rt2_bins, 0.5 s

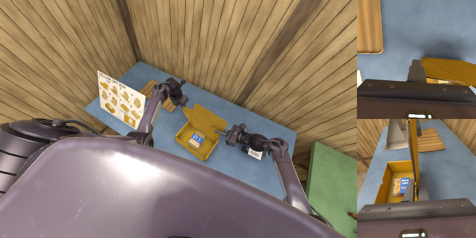R 480 -73 185, 21 84 -50, 97 -24 0, 8. L 568 181 176, 15 -24 -96, -23 -95 21, 0. Base. Camera 117 25 877, 44 18 -88, 38 -93 0

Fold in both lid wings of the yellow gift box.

0 127 127 128 128 128 128 255 58 98 131 141 106 129 255 128 128 128
